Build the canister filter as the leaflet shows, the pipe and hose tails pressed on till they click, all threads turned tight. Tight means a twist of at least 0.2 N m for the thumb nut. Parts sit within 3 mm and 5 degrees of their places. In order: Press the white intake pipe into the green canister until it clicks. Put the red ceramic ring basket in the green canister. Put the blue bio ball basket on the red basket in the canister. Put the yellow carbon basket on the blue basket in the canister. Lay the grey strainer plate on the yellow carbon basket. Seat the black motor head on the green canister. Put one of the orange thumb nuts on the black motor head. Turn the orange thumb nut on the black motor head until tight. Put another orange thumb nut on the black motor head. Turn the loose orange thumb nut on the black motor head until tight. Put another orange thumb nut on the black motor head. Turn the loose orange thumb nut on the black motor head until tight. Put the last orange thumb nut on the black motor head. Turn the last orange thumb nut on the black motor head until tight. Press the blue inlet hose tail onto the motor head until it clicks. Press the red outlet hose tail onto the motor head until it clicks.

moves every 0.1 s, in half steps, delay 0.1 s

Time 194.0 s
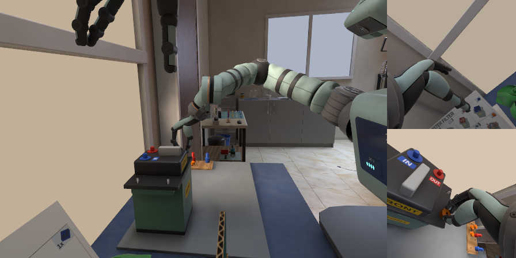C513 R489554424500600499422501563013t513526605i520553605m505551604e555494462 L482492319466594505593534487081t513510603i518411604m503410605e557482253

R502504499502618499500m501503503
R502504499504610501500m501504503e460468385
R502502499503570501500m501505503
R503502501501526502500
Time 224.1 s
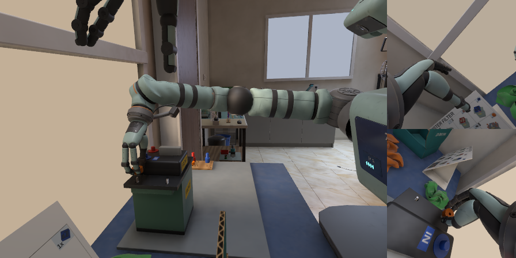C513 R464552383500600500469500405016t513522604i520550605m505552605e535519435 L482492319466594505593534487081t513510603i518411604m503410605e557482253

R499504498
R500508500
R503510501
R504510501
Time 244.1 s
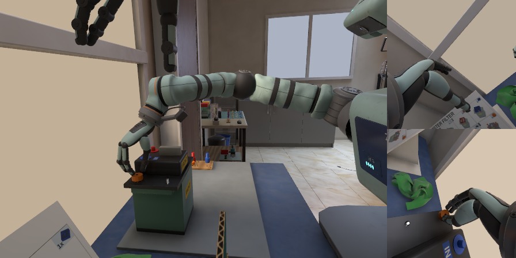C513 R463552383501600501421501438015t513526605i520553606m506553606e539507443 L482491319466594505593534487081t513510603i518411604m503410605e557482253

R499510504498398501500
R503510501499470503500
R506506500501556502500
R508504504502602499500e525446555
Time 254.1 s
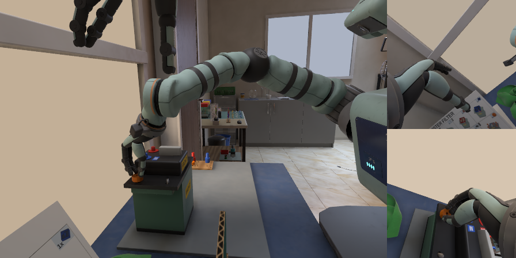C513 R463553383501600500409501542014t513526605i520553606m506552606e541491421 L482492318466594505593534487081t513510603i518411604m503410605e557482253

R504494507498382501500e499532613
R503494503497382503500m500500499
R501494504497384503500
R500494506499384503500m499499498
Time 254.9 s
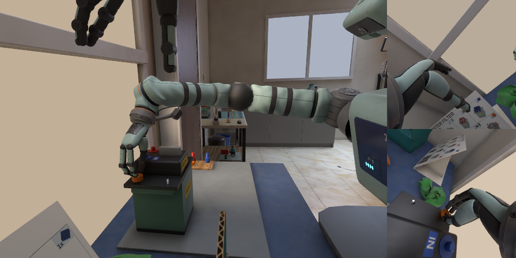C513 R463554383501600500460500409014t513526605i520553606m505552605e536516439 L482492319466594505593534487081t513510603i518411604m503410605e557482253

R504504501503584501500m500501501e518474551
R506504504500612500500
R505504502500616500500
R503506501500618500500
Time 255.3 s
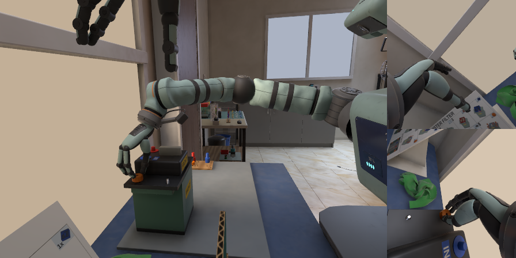C513 R463554383501600500416501446015t513526605i520553606m505553605e538511444 L483491319466594505593534487081t513510603i518411604m503410605e557482253

R503508501500618500500
R503506501500618500500m501500502e498450403 Le496502501
R503506501502618499500
R503506501503618501500
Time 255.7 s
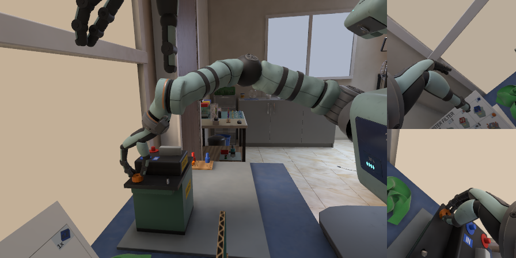C513 R463554383501600499405501531014t513526605i520553606m505552604e540496430 L482492319466594505593534487081t513510603i518411604m503410605e557482253

R503506501501604502500
R502506499501558502500m500502503
R503506501501518502500
hold
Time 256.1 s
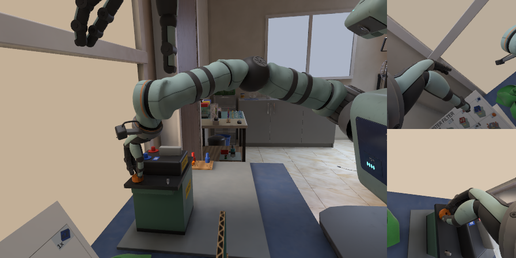C513 R463554383501600500438500578015t513526605i520553606m506553605e539499409 L482492318466594505593534487081t513510603i518411604m503410605e557482253

hold
R503498501498456501500t500499500i500501500m500503502
R504488501498410501500t500493500i500507500m500510502
R505488502498392501500t500492500i500508500m500513502e508484616
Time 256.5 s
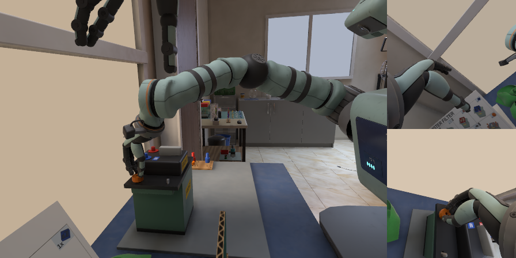C513 R463553383501600500422501562015t513525605i520553606m505553606e539497413 L482492318466594505593534487081t513510603i518411604m503410605e557482253

R504490507497390503500m500510500e506508610 Le498500501
R504494505497390503500m500502499e503538601
R504494505498390501500m500498498
R502494506498392501500
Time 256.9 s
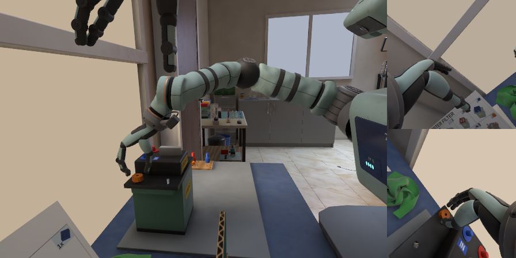C513 R464552383501600501401501484031t513518605i520561606m506563606e540498436 L482491319466594505593534487081t513510603i518411604m503410605e557482253

R500496506497392503500
R499498504496392501500
R499500504496398501500
R503506501497436503500
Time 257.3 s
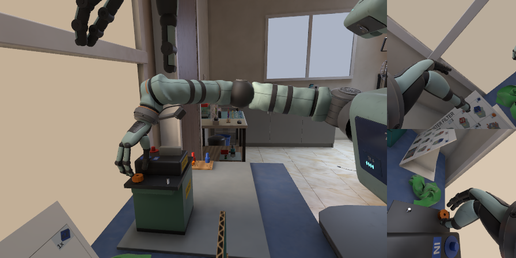C513 R463552384501600500443501418031t513518605i520561606m506561605e537514442 L482492319466594505593534487081t513510603i518411604m503410605e557482253

R504514501499478503500
R504514501
R504514499
R502508499
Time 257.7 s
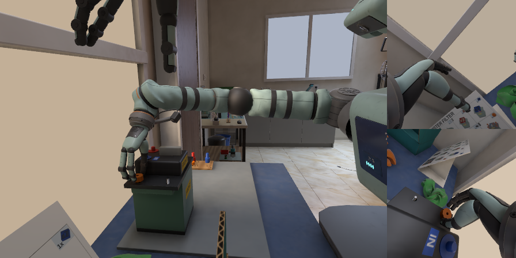C513 R463556383500600499460499408031t513518605i520561606m506561605e536520438 L482492319466594505593534487081t513510603i518411604m503410605e557482253

R503502501
hold
hold
hold
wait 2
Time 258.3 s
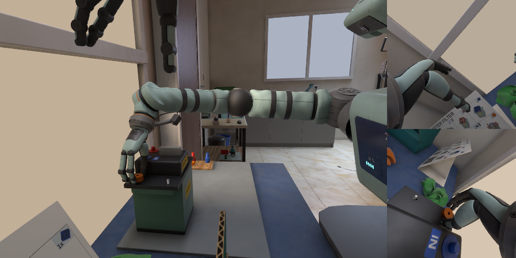C513 R463557383500600499460499408031t513518605i520561606m506561605e536521438 L482492319466594505593534487081t513510603i518411604m503410605e557482253

R504496501
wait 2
Rt500503500i500496500m500497500
Rt500505500i500494500m500495500
Rt500505500m500495500
Rt500505500i500494500m500495500
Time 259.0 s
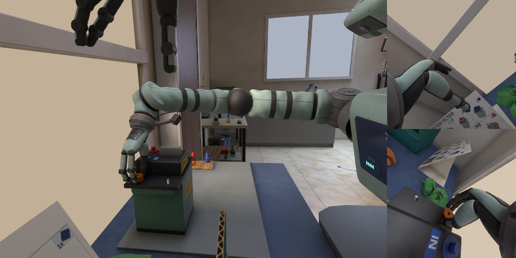C513 R463557383500600499460499408025t513520605i520557606m505558605e536520438 L482492319466594505593534487081t513510603i518411604m503410605e557482253

Rt500499500i500494500m500495500
Rt500499500i500494500m500495500
Rt500507499i500497499m500498499
Rt502519495i499493497m499494497
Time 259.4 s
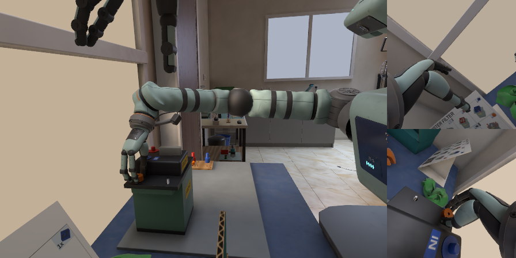C513 R463556383500600499460499408021t512520605i520552606m506554606e536520438 L482492318466594505593534487081t513510603i518411604m503410605e557482253

Rt503529489i498489495m499490494
Rt503530488i498487495m499488495
R503496501500502500500t503529488i498486495m500487494
R505496502500518500500
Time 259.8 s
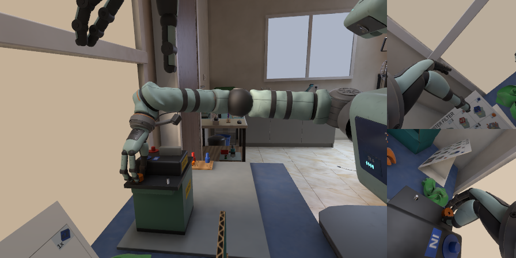C513 R463557383500600499460499408017t513524604i520552605m505554605e536520438 L482492319466594505593534487081t513510603i518411604m503410605e557482253

R507496502502538499500e510478528
R508496504502546499500
R508496506500542500500t506525491i497488496m499487495
R508496504498526501500t508525490i496487495m499485494
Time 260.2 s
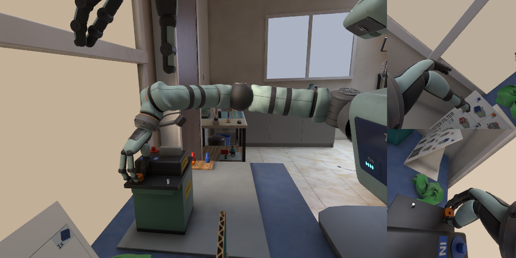C513 R464557383500600500434500425016t509525604i522552605m506556605e538515444 L482492318466594505593534487081t513510603i518411604m503410605e557482253

Rt509526489m499484493
Ri496486494
Rt509526489
R506496504502502499500
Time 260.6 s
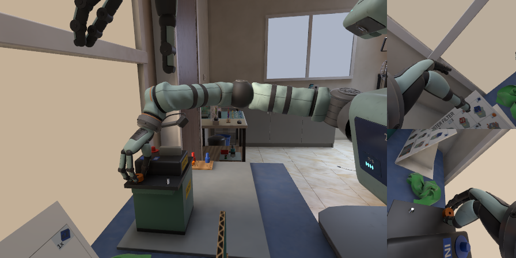C513 R464557383500600499431499427016t509525604i520552605m506556605e538514445 L482492318467594505593534487081t513510603i518411604m503410605e557482253

R506496504502514499500
R506496504500526500500t510526489i497485494
R506496504500532500500
R506496504500532500500
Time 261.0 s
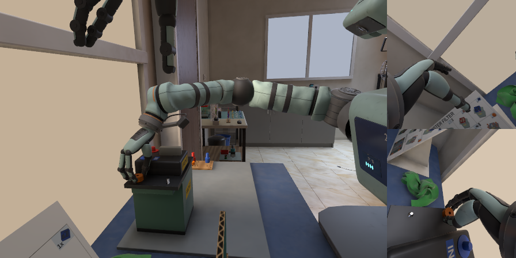C513 R464557383500600499423500437017t510525604i520553605m506556605e539512445 L482492318467594505593534487081t513510603i518411604m503410605e557482253

R506496504502520499500
hold
hold
R506496504500514500500
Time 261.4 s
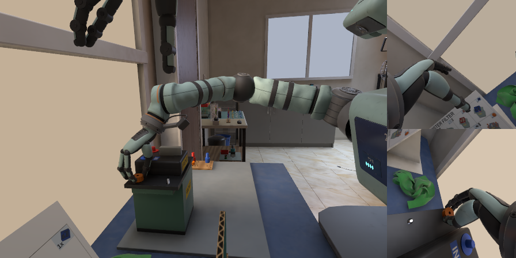C513 R464557383500600500416500446017t510525604i521553605m506556605e539509445 L482492318467594505593534487081t513510603i518411604m503410605e557482253

R506496504500528500500t511526489i497484494m499483493e502474487
R506496504500534500500
R507496502502532499500
R505496502502520499500
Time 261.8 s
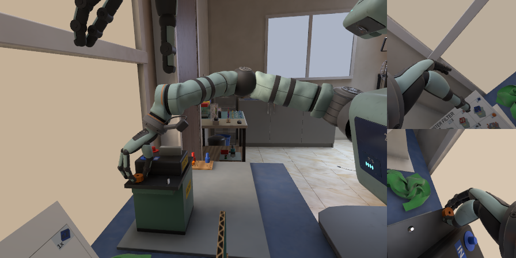C513 R464557383500600499407500463016t511525604i522552605m507556605e540505443 L482492318466594505593534487081t513510603i518411604m503410605e557482253

hold
hold
R507496502500514500500t512526489m498483492
R507496502500528500500
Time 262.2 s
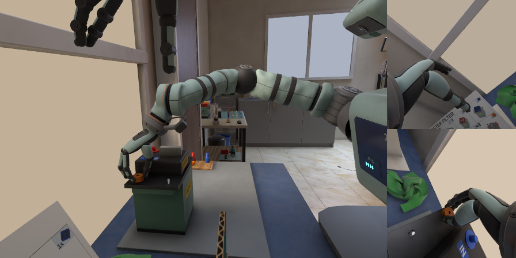C513 R464557383500600500405500469016t511525604i522552605m507556606e540503442 L482492319467594505593534487081t513510603i518411604m503410605e557482253

R507496502500534500500
R505496502502532499500i495483493
R505496502502520499500
hold
